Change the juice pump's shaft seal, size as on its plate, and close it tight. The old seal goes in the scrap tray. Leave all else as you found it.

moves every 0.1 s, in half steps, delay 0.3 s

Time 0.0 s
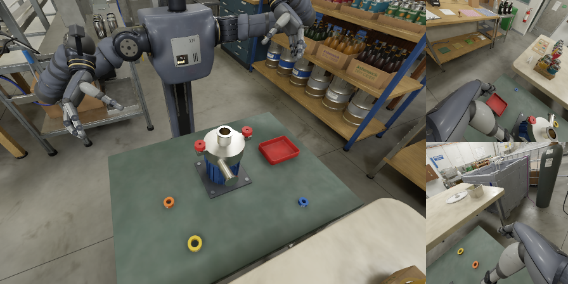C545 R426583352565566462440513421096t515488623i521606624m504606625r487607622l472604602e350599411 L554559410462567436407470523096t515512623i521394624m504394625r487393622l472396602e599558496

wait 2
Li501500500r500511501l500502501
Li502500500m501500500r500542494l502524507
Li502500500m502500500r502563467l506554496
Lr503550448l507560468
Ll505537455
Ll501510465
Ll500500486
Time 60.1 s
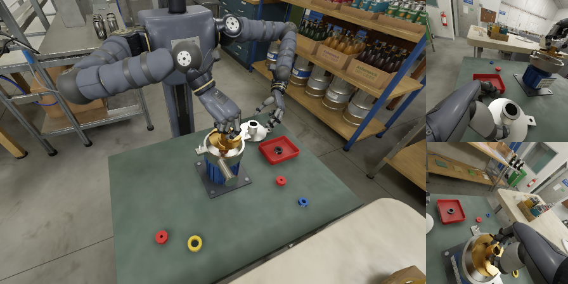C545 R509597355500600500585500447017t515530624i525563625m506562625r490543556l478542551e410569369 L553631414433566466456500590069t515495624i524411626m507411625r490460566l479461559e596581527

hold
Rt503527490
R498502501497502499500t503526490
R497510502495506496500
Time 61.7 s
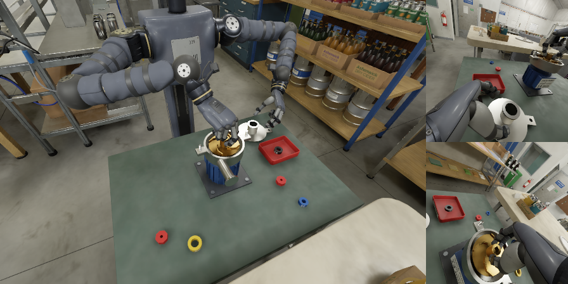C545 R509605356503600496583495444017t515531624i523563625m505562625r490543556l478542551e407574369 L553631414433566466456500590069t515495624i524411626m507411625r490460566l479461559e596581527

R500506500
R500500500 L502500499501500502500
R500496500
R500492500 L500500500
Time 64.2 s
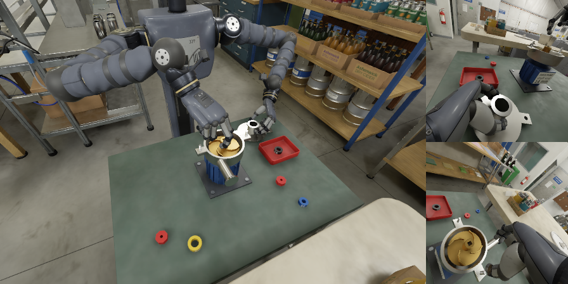C545 R499593343502600498581497441055t515511624i523582625m506581625r490540563l479539558e401568370 L545640409432566466455500590039t515482625i524428626m507428626r490460566l479461559e596590519

R439550423500504500500 L498484501t503468492i498513496m499515495
R439550423500504500500 L500468500t503467491i498515496m499515495r500500497l501500497
R439550423500504500500 L500444500497498499500m500516494r500500497
R443554425499504503500e498512501 L498422501497496499500t506469490i498516495m500517493r500500497l501499498
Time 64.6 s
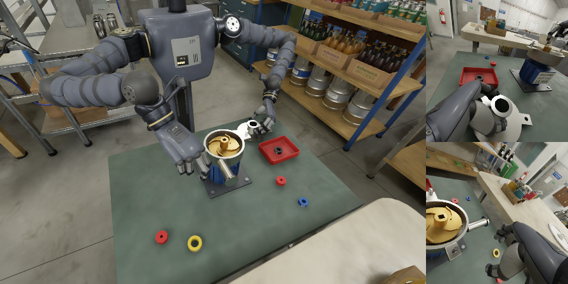C545 R485603325501600499579498439055t515511624i523582625m506581625r491540565l479539559e394574372 L545640409432566467455500590036t514481624i524431626m506430625r490460566l479461559e596590519

R447562432499504503500 L498402501500494500500r500500497l500500498
R453566440500504500500 L496392498501492502500r500500497l500500498
R470572462500504500500 L491388489500492500500e506476491
R486570483 L483392478500490500500m499517494r500499497l500499498e509490463
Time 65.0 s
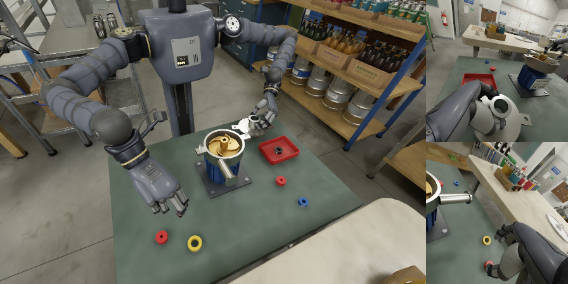C545 R472615308501600500578499437055t515511624i523582625m506581625r491540566l479539559e392578373 L545629409433566465454500589035t512480624i523431626m506429626r490460562l479461556e597586521

R495550496 L474402462498490501500e512508435
R498528501 L464414447498490501500e510520400
R500508500 L454428432500490500500r499499499l500499499e504522370
L448446422500490500500e493518356
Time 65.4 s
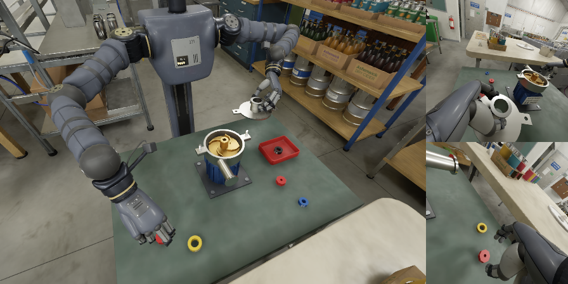C545 R466630299500600500576500435055t515511624i523582625m506581625r491540566l479539559e394584373 L543606407436566461448500585035t513480624i523431625m506430625r491460559l479460553e598581518

R500500500 L443462415500490500500e482514358
L441474412500492500500t506468490r500498499l500499499e465510362
L439482413498492501500e456506373
L439486413497490499500e452500385
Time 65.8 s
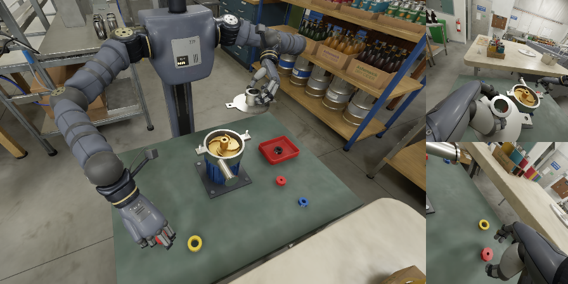C545 R465634299500600500576500435055t515511624i523582625m506581625r491540566l479539560e394585373 L534591392439566456442500581035t514480624i523431625m506430625r490459557l478459552e599586492

L439490413499490498500e445496392
L442492414500492500500e437496402
L453506430498492501500e449502431
L469522453498492501500
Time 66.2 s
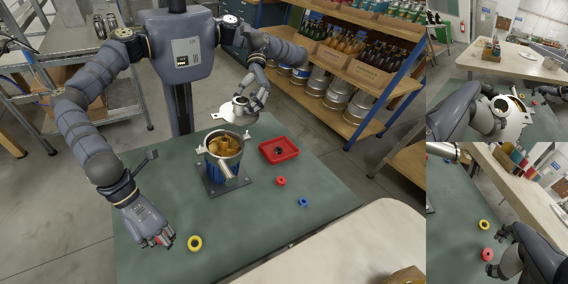C545 R466634299500600500576500435055t515511624i523582625m506581625r491540566l479539560e394585373 L521587373442566452437500577035t514480624i523431625m506430625r490457556l478458551e590587464

L487522480
L498516497
L502508503
hold
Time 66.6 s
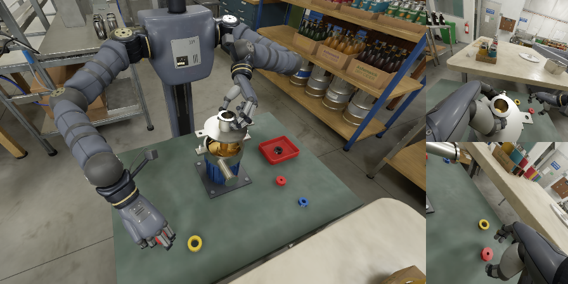C545 R465634299500600500576500435055t515511624i523582625m506581625r491540566l479539560e394585373 L510589357445566449432500573035t515480624i523431625m506430625r490457556l478458551e579587447

hold
hold
Lt504468490m500516494
hold
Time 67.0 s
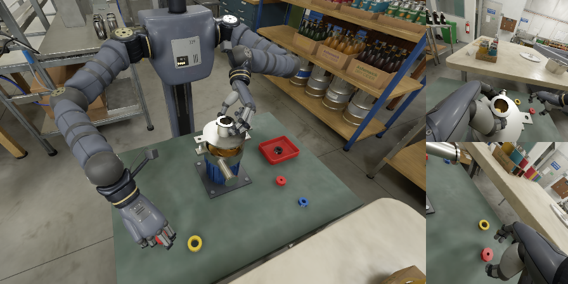C545 R466634299500600500576500435055t515511624i523582625m506581625r491540566l479539560e394585373 L510592356445565449432500573035t515480624i523431625m506430625r490457556l478458551e578589447

L501494504
hold
hold
hold
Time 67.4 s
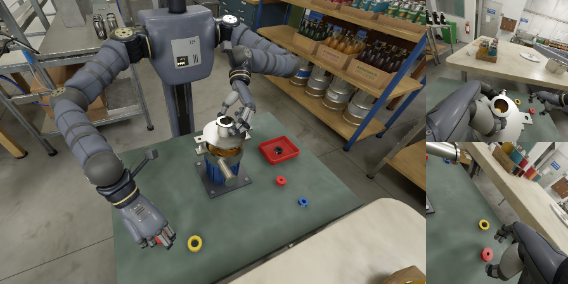C545 R466634299500600500576500435055t515511624i523582625m506581625r491540566l479539560e394585373 L510592356445566449432500573035t514480624i523431625m506430625r490457556l478458551e578589447

L500502500502498496500
L502506499506498494500
L500510500505500497500
L500510500
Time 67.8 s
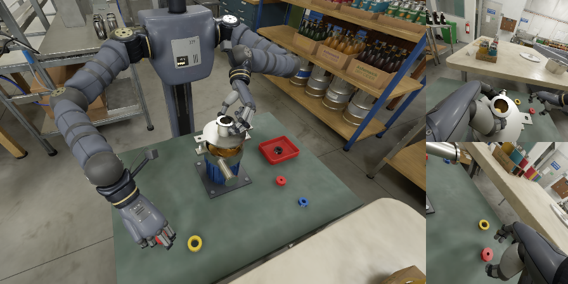C545 R466634299500600500576500435055t515511624i523582625m506581625r491540566l479539560e394585373 L510592356445566449432500573035t514480624i523431625m507430625r490457556l478458551e578589447

L501512502
L501510502
L499510503
L499510503
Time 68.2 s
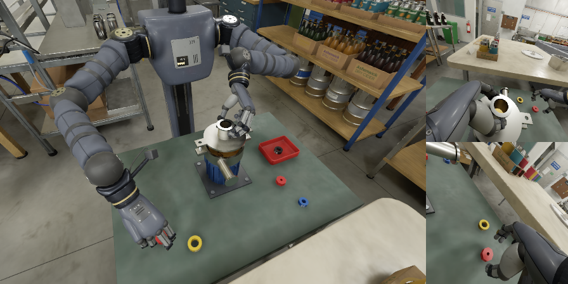C545 R466634299500600500576500435055t515511624i523582625m506581625r491540566l479539560e394585373 L510595356447569450431499573035t514480624i523431625m507430626r490457556l478458551e578589447

L499514503
L501514502
L501512502
L501508502e501498502
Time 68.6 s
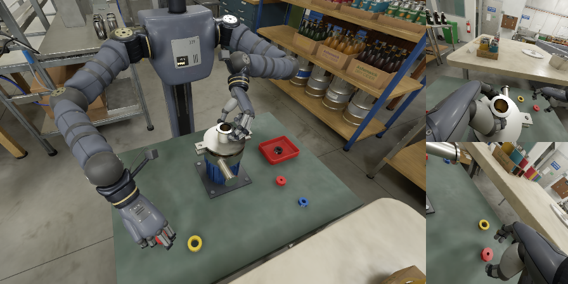C545 R465634299500600500576500435055t515511624i523582625m506581625r491540566l479539560e394585373 L510598356447568450431499573035t514480624i523431625m507430626r490457556l478458551e578591447

L499504503
hold
hold
Lt503475494i499511497m499512496
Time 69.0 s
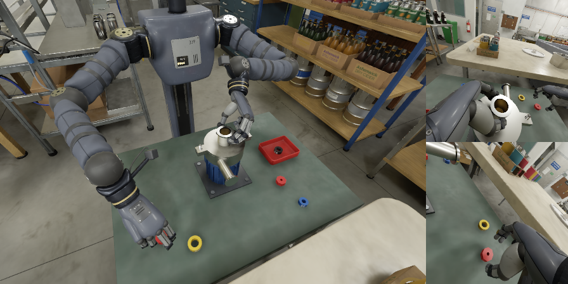C545 R466634299500600500576500435055t515511624i523582625m506581625r491540566l479539560e394585373 L510601356447568450431499573035t514480624i523431625m507430625r490457556l478458551e578593448

L498496501t501491499i500504499m500504499
Lt500501500i500499500m500499500
L501496502t500502500i500498500m500498500
L506496506t500503500i500497500m500497500
L511494512t500503500i500496500m500496500
L521490520t501509500i500488500m500489500r500502504l500502503
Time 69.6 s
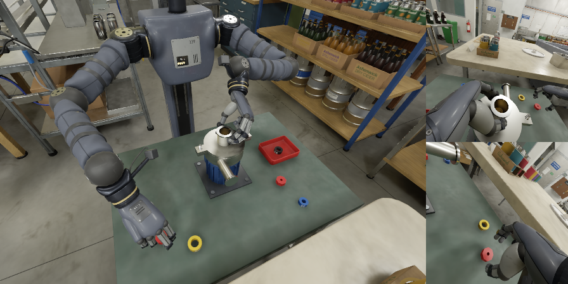C545 R466634299500600500576500435055t515511624i523582625m506581625r491540566l479539560e394585373 L510601356447568450431499573037t514482624i523430625m506429626r490457556l478458551e578592448

L529486526502502499500t501507500m500490500r500501503l500501503
L533478517502508492500t501504500r500502507l501502506
L536472503503516486500r500500504l501500504
L546478486504524481500r500500504l500500503
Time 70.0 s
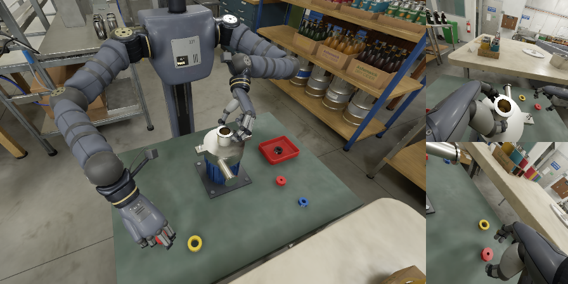C545 R465634299500600500576500435055t515511624i523582625m506581625r491540566l479539560e394585373 L513599358447568450431499573048t514487624i523424626m506423626r490458557l478459551e580592450

L559492477504528478500r500500502l500500502
L567500474504530478500r500500502e518472519
L570502472503530479500e516470516
L572506471502530477500r500501501l500500501
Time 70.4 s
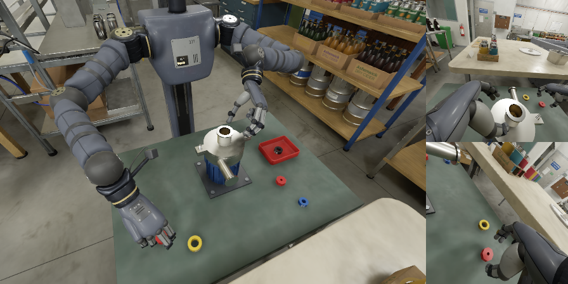C545 R465634299500600500576500435055t515511624i523582625m506581625r491540566l479539560e394585373 L521595359448574457440504580059t515491624i523417625m506416626r490459563l478460557e585587455

L571510469503530476500r500501501
L568514472503530476500l501501501
L563518475503530476500
L557524477503530476500
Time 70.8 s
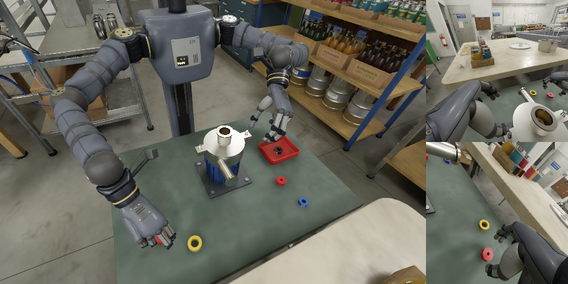C545 R466634299500600500576500435055t515511624i523582625m506581625r491540566l479539560e394585373 L536596354453584471461510591059t515491624i523417625m506416626r490459565l478460559e588581458

L548530478503530476500
L541538482503530476500
L533546485503530476500
L525554488502530477500
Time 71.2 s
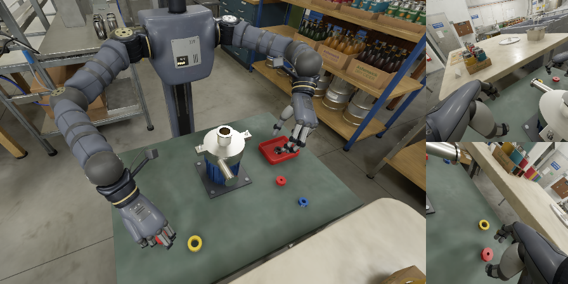C545 R466634299500600500576500435055t515511624i523582625m506581625r491540566l479539560e394585373 L551600349463591483484512598059t515491624i523417625m506416626r490460566l479461560e586579456

L516562492503530476500
L505572497503530476500
L499576498503530476500
L497574499502528477500e484518487
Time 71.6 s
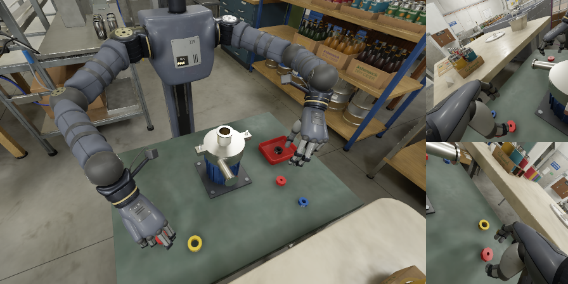C545 R465634299500600500576500435055t515511624i523582625m506581625r491540566l479539560e394585373 L559610345476597493509510599059t515491624i523417625m506416626r490460566l479461560e583581450

L497566499501524480500
L497548499503518486500
L498528501502510492500
L498510501
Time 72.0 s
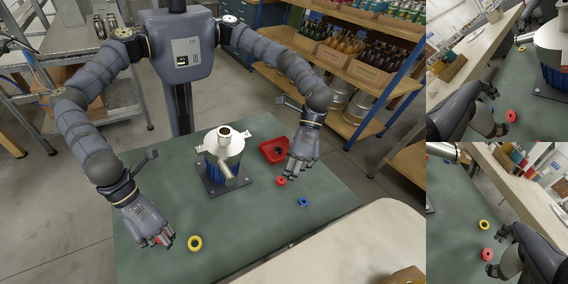C545 R465634299500600500576500435055t515511624i523582625m506581625r491540566l479539560e394585373 L560626345493600499532504595059t515491624i523417625m506416626r490460566l479461560e578586447

hold
L503500501500500500500
hold
hold
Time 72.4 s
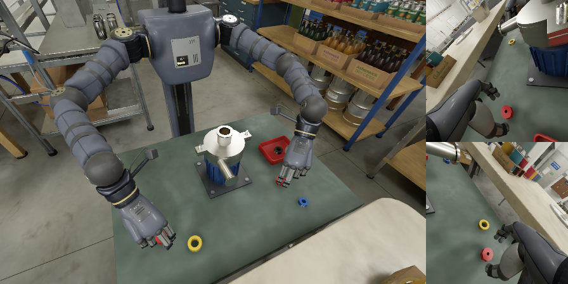C545 R465634299500600500576500435055t515511624i523582625m506581625r491540566l479539560e394585373 L560634345500600500540500592059t515491624i523417625m506416626r490460566l479461560e576588445

hold
L498498501
R500508500500502500500t500505500i501495500m500495500 L498506501500502500500t500495500i500505500m500506499
R500522500 L500522500500504500500
R500534500t500505500i500495500m500495500 L500534500500506500500t500495500i500505500m500505500
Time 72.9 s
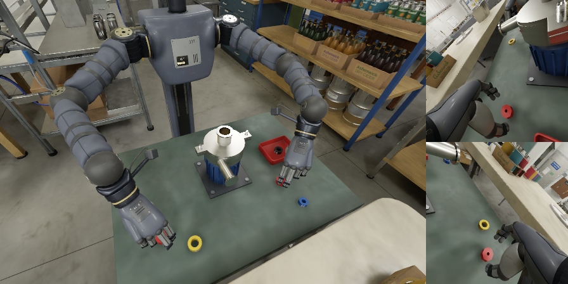C545 R465634299500600500576500435055t515511624i523582625m506581625r491540566l479539560e394585373 L560634345500600500540500591059t515491624i523417625m506416626r490460566l479461560e576588445

R500538500500502500500t500504500i500495500m500495500 L500538500500506500500t500496500i500505500m500505500
R500534500t500504500m500495500 L500532500t500496500i500505500m500505500
R498524501t500504500i500496500m500495500 L498524501t500496500i500505500m500505500
R500512500t500504500i500496500m500495500 L500514500t500496500i500505500m500505500
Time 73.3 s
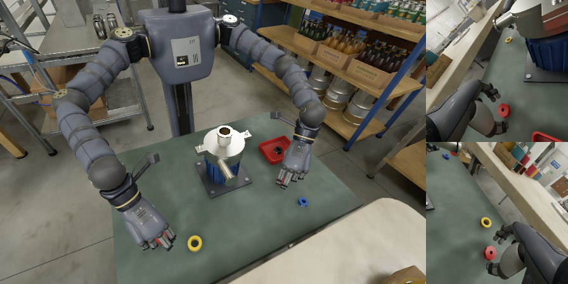C545 R465639299500600500575500434045t515516624i524577625m506576625r491540566l479539560e394587373 L560639345500600500543500590049t515486624i523422625m506422625r490460566l479461560e575590445

Rt500504500i500496500m500495500 Lt500496500i500505500m500505500
Rt500504500i500496500m500495500 Lt500496500i500505500m500505500
Rt500504500i500496500m500495500 Lt500495500i500505500m500505500
Rt500499500i500496500m501500500 Lt500495500i500505500m500505500
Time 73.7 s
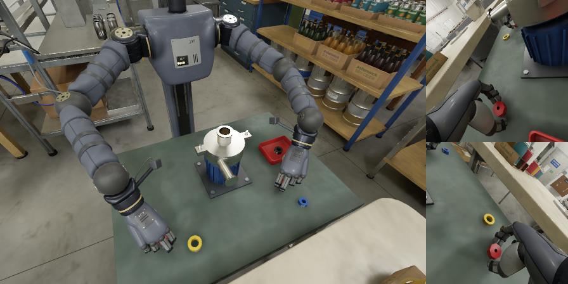C545 R466644299500600500575500434034t515521624i524571625m506569625r491540566l479539560e395589374 L560643345500600500544500590037t515481624i523429626m506429625r490460566l479461560e574593444

Rt500499500i500496501m500501500 Lt500495500i500506500m500505500
Ri500496501 Lt500496499i500502499m500501499
Ri500495500 Lt501489497i499504498m500503498r500500498l500500498
R498492501t501506499i499498499m500497499 Lt501482495i499507497m500506497r500500497
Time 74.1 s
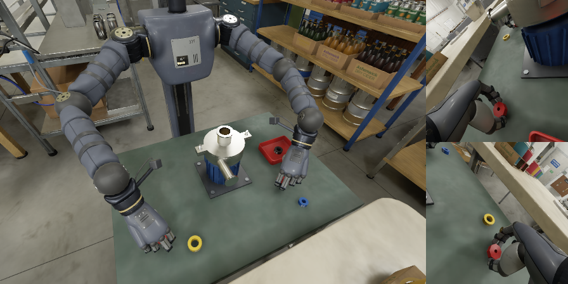C545 R465644299500600500575500434030t515522625i524566625m507567626r491540566l479539560e395589374 L560643345500600500544500590028t515477625i524434626m506434626r490460566l479461560e574593444

R498478501t501511498i499498498m500495498r500500497l500500498 Lt501482496i499508498m499508497r500500497l501500497
R503462505500492500500l501500497 L499492503i499510498r500500497
R511450517500478500500t501510498i499495499m500496499r500500497 L499478503t502484496r500500497l501499497
R517446529500468500500t500511498i499494499m500495499r500500497l501501497 L500462500500494500500m500508497r500500497
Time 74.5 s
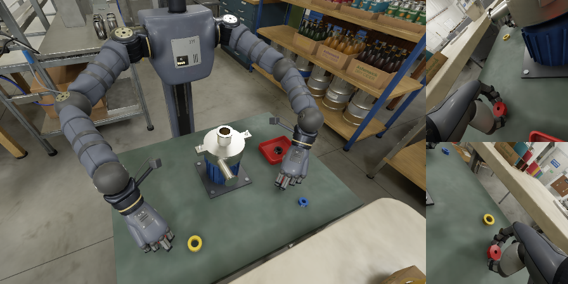C545 R465642299500600500575500434028t515522624i524565626m506566625r491540566l479539559e394589374 L560643345500600500544500590026t515475624i524434625m507434625r490460564l479461558e574593444

R521446542500462500500t500512497i499493498m500494498 L500448500500482500500r500500497l500500498
R524448547500462500500r499500497l500500498 L497442502500472500500r500499497l500500498e522462512
R526448550500462500500t501513497m500494498r499500497l500500498 L493438504500466500500e521460510
R527450552500462500500t501512498l500500498 L487438509500464500500e518466512
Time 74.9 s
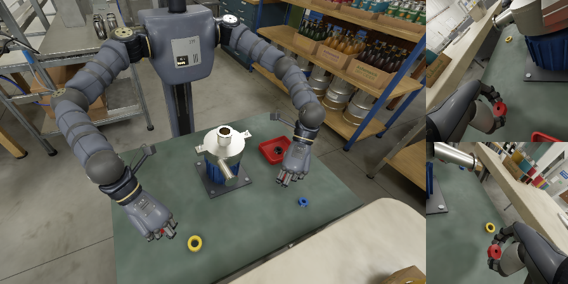C545 R468632303500600500585500448026t515524624i523565625m506566625r491540562l479539556e394586373 L560638345500600500541500591025t514475624i524434626m506435625r490460560l479460554e575591445

R527452552503462501500t501513497r500501498l500501498 L482442512500464500500t503484496i498510497r499499498l500499499e515468512
R527452552503462501500t500512498r500501498l500501498 L476444514500464500500e509464503
R527452552500462500500 L471446514500464500500
R528452553500462500500r500501499l500501499 L466450518501464502500r500498499l500499499
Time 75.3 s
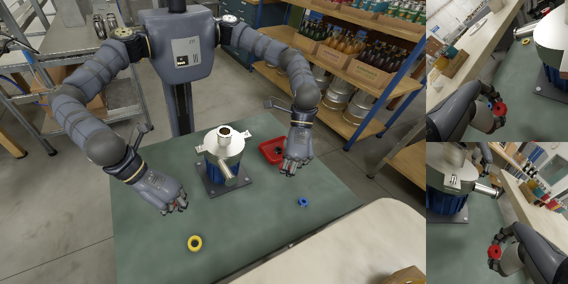C545 R474621314500600499597500475026t515524624i524564625m507565625r490540559l479540553e393583373 L558624346500600500517500599025t515475624i524434626m506435625r491459558l479460553e580583447

R528452553502462499500 L463452520501464502500
R528452553502462499500e522478493 L460454522500464500500
R528452553500462500500i500495499r500502499 L458454523500466500500
R528452553501462502500 L456456527500464500500
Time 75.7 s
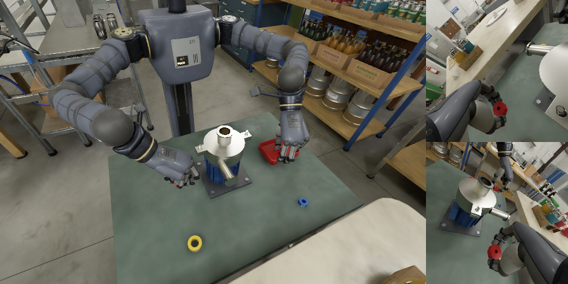C545 R479611326500600500600500503026t515524624i523564625m507565625r490541557l478541551e396580372 L551613350500600500489500599025t515475624i523434626m506436625r490458556l478459551e581576448

R528452553501462502500 L453458527503464501500
R527454552500464500500 L453458527503464501500
R525458548500466500500 L453458527500464500500
R521464539500472500500 L453460527500466500500
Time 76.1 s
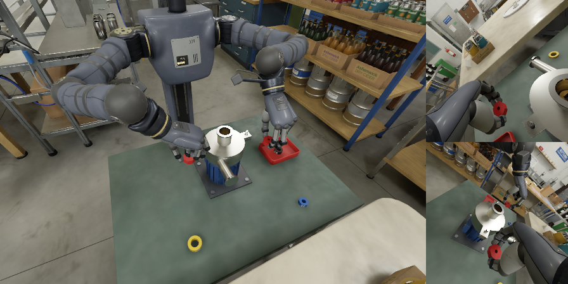C545 R486600337500600500595500532026t515524624i524564625m507566625r490543556l478541551e402576370 L542603355500600499463501593025t515475624i523434626m506436625r490457556l478458551e579570445

R515476526502482499500 L456462524500468500500
R506488513500492500500 L465470519502474499500
R502496503501498502500 L476480511503484501500e479478487
L487490506501492502500
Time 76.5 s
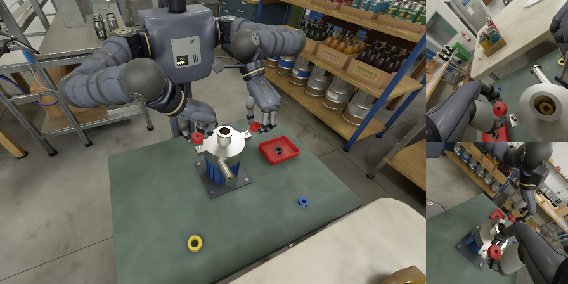C545 R491592347500600499585500553026t515524624i524564625m507566625r490543556l478541551e409572369 L532594361500600499440500580025t515475624i523434626m506436625r490457556l478458551e573564440

hold
R501500502
hold
hold
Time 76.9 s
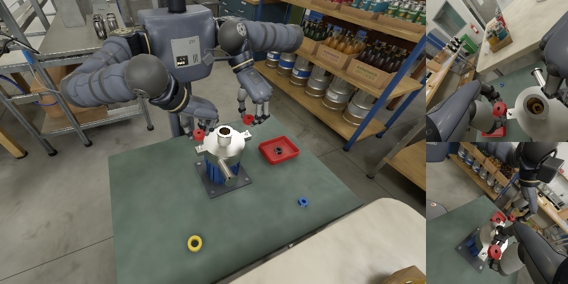C545 R491591348500600500584500555026t515524624i524564625m507566625r490543556l478541551e411571369 L527591363500600500431500573025t515475624i523434626m506436625r490457556l478458551e568560436

hold
hold
Lt501484496m500506498
Rt501512497m499494498
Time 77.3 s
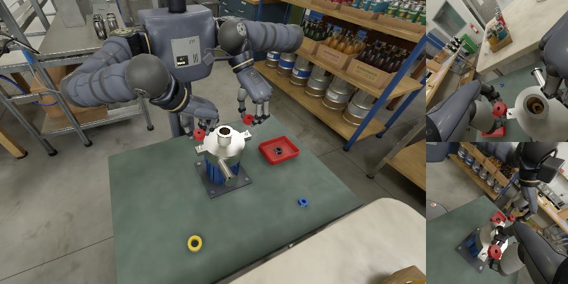C545 R491591348500600500584500555026t515524624i524564625m507566625r490543556l478541551e411572369 L527591363500600500432500573025t515475624i523434626m506436625r490457556l478458551e568560436

R500500500
L499500498
hold
hold
hold
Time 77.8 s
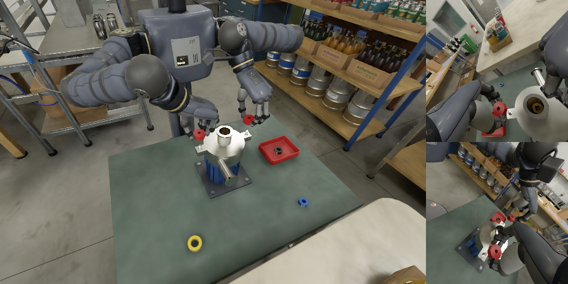C545 R491591348500600500584500555025t515524624i524564625m506566625r490543556l478541551e411572369 L527591363500600500432500573025t515475624i523434626m506435625r490457556l478458551e568560436

R501512502 L501512502
R502524503 L501524502
R501528502 L502530499
R500526500 L502528499
R498522501 L501524502
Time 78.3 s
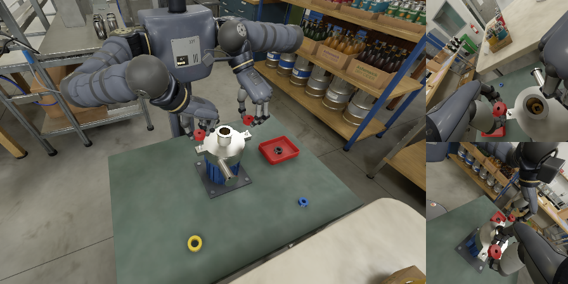C545 R491592348500600500584500555025t515524624i524564625m506566625r490543556l478541551e411572369 L527592363500600500432500573025t515475624i523434626m506435625r490457556l478458551e568560436

R499516503 L501516502
R501514502e494504502 L500514500
R500514500e496502501 L500514500
R500512500e496502501 L500514500
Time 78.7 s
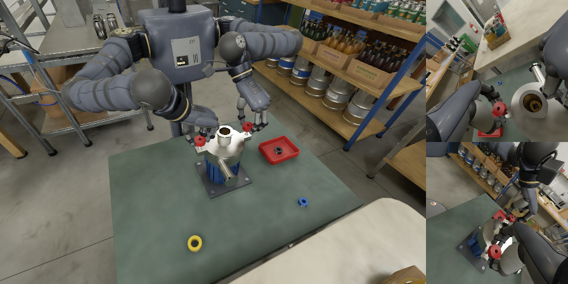C545 R491598348500600500584500555025t515524624i524564625m506566625r490543556l478541551e410575369 L527598363500600500432500573025t515475624i523434626m506435625r490457556l478458551e569564436

R500512500500504500500 L500512500500504500500
R500506500499524498500 L500506500500524500500
R502502499499548498500t500513497i498494498 L500506500500548500500t503483496
R501502497500570500500t500515496m500493497 L500506500502570499500e542506537
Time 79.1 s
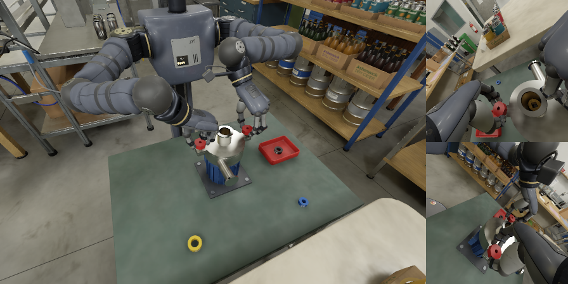C545 R492601348500600500584500555025t515524624i524564625m506566625r490543556l478541551e409576369 L528601363500600500432500573025t515475624i523435626m506435625r490457556l478458551e569566436

R501502497500582500500t501516496i498493498m500492497 L500506500502584499500
R501502497500576500500t500514497m500493498 L500506500500578500500
R501500497502562499500t500516496m500492497e471486507 L500504500501562502500
R501496497502536499500i499492498m500491497 L500500500501536502500
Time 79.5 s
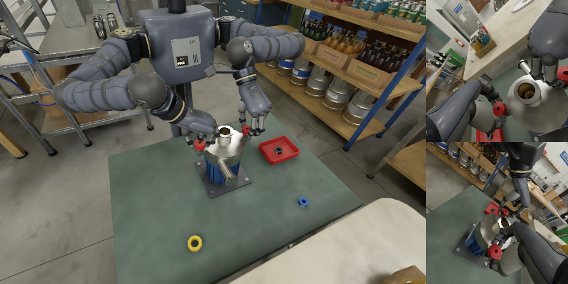C545 R492601348500600500597500525025t515524624i524564625m506565625r490543556l478541551e401577370 L528601363500600500458500591025t515475624i523434625m506436625r490457556l478458551e575567441

R502492499t500512498i500495499m500494498 L500494500500514500500
R500490500500502500500t500514497i499494499m500493498
Rt501516496i499493498
Rt501517496m500491497 L498494501
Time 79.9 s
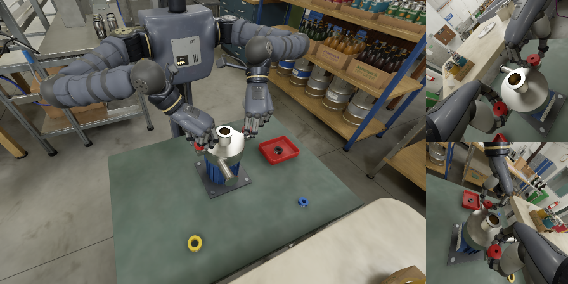C545 R492601348500600500598500481025t515524624i524564625m506565625r490543556l478541551e394575372 L528601363500600500502500600025t516475624i523434626m506436625r490457556l478458551e580569447

Lt500484496i499511497
Rt500513497i499494498m500493497 L498496501t500488497i499509498m500504499
R499496498t500505499i499498499m500498499 L499498503t500496499i500503499m500501499
R497500499t500499500i500501500m500501500 L498500504t500501500i500499500m500499500
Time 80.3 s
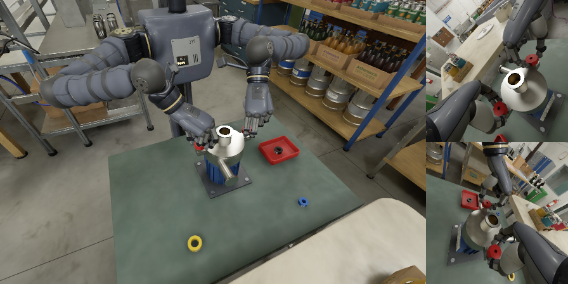C545 R492601348500600500598500480025t515524625i524564625m506565625r490543556l478541551e394574372 L528601363500600500503500600025t516475624i523434626m506436625r490457556l478458551e580569447

R497500499t500498500i500502500m500503500 Lt500502500i500498500m500498500
R497502499t499497500i500503500m500503500 Lt500503500i499497500m500497500
R493502500t499496500i500504500m500504500 L500502507t501504500i499496500m500496500
R486502500t500492500i500513500m500510500r500498504l500499501 L496502512t500508500i500490500m500488500r500502504l501502502
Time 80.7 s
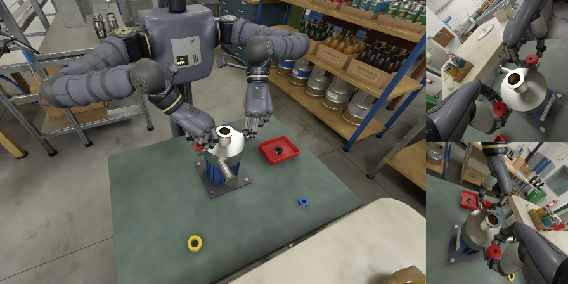C545 R492601348500600500598500480028t515523625i524565625m507567625r490543556l478541551e394575372 L527601363500600500503500600028t516476624i524432626m506434625r490457556l478458551e580569447

R476502485t500495500i499513500r500499503l501498505 L480502521t499506500m500488499r500501504l501503503
R466504470i498511499r500498507l500499504 L462502530i500495499m501490499r500502507l500502505
R456504477i499502500r500500504l500499503 L465502538i500499499m501496499
R451502495i500497500r500500504l500500502 L482502546r500500503l500500502
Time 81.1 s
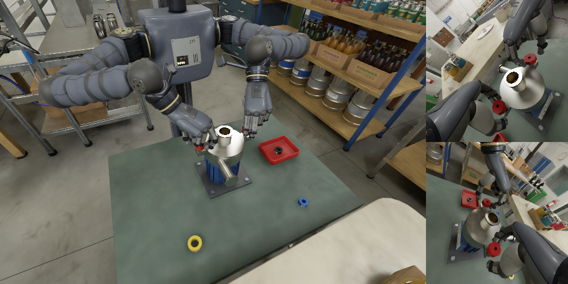C545 R490601347500600500598500480043t515517625i525575626m507575625r490542558l478541552e393575372 L527601365500600500503500600043t516482624i523424626m506424626r490458558l479460552e581570448

R461498521i500494500r500500502 L506500549i500501500m500506500r500500502l501500502
R474498544i501491500r500500502l501500502e462492516 L529500543m499510500r500500502
R491498559i501491500 L550500524m497512500l501500502
R510500561i502497500r500499501l500500502 L564500503m496514499r500500502l500500502e524500532
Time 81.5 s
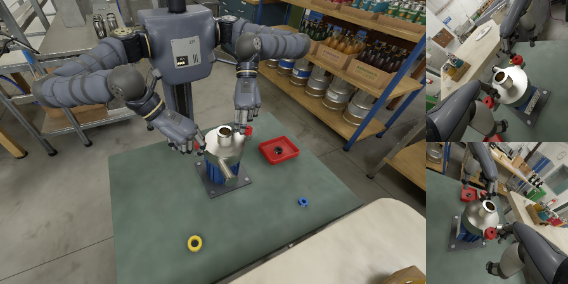C545 R480602343500600500598500479051t515515625i523585625m507578625r490541563l478539556e387576375 L521601373500600500504500600053t515485624i524422625m508411625r490459563l478461556e582570449

R533502545i501500500r500499501 L572502481m496508499e517498522
R549508527i501502500 L556510465m497500501
R551510504m501507502 L524508453m499498501
R544510480i500502500m500510503 L496506447i500493501m500496501
